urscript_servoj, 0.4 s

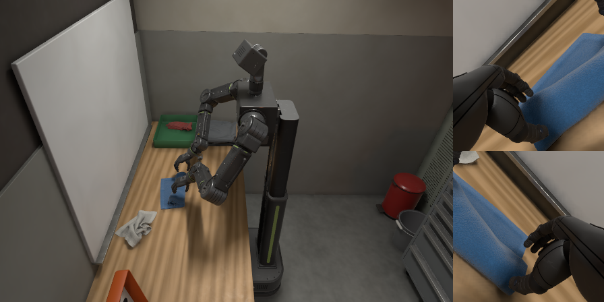R joints 57 40 -115 104 -6 -54 106, 435 -126 85, 10 4 -99, 98 17 11, 45, tips 12 10 105, 18 68 106, 3 68 105, -11 68 102, -23 70 92. L joints 35 30 -89 100 -8 -67 90, 425 49 85, 10 -3 -99, -99 6 -10, 45, tips 13 -11 105, 18 -68 105, 3 -68 105, -11 -69 102, -23 -70 92. Torso joints 918. Base. Camera 214 1279 1254, -2 -81 -59, -100 1 2
servoj([0.9949, 0.7002, -2.0150, 1.8076, -0.1077, -0.9478, 1.8451]) # right
rq_move(111) # right
set_thumb([0.012, 0.010, 0.105]) # right
set_index([0.018, 0.068, 0.106]) # right
set_middle([0.003, 0.068, 0.105]) # right
set_ring([-0.011, 0.068, 0.102]) # right
set_little([-0.023, 0.070, 0.092]) # right
servoj([0.6141, 0.5222, -1.5470, 1.7526, -0.1328, -1.1683, 1.5684]) # left
rq_move(114) # left
set_thumb([0.013, -0.011, 0.105]) # left
set_index([0.018, -0.068, 0.105]) # left
set_middle([0.003, -0.068, 0.105]) # left
set_ring([-0.011, -0.069, 0.102]) # left
set_little([-0.023, -0.070, 0.092]) # left
set_torso([0.918])
set_base([0.000, 0.000, 0.0000])

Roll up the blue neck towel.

servoj([1.0117, 0.6825, -2.0215, 1.7825, -0.0895, -0.9080, 1.8168]) # right
rq_move(132) # right
set_thumb([0.012, 0.014, 0.105]) # right
set_index([0.018, 0.064, 0.106]) # right
set_middle([0.003, 0.064, 0.105]) # right
set_ring([-0.011, 0.064, 0.102]) # right
set_little([-0.023, 0.066, 0.092]) # right
servoj([0.6216, 0.5250, -1.5423, 1.7444, -0.1071, -1.1569, 1.5571]) # left
rq_move(91) # left
set_thumb([0.013, -0.006, 0.105]) # left
set_index([0.018, -0.073, 0.105]) # left
set_middle([0.004, -0.073, 0.105]) # left
set_ring([-0.011, -0.074, 0.102]) # left
set_little([-0.023, -0.075, 0.092]) # left
